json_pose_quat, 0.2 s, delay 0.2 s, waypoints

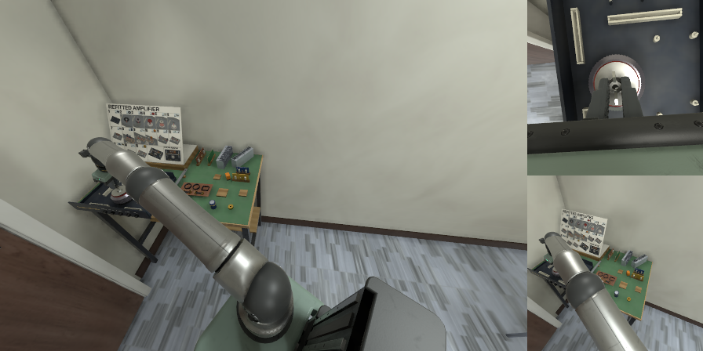R 834 60 109, 33 19 -92, 49 -87 0, 14. Camera -18 85 688, 43 -57 -70, -80 -60 0
{"arm": {"position": [0.834, 0.060, 0.109], "rotation": [0.049, -0.950, -0.246, -0.188], "gripper": 0.014}}

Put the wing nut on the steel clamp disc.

{"arm": {"position": [0.834, 0.060, 0.103], "rotation": [0.051, -0.950, -0.247, -0.183], "gripper": 0.000}}
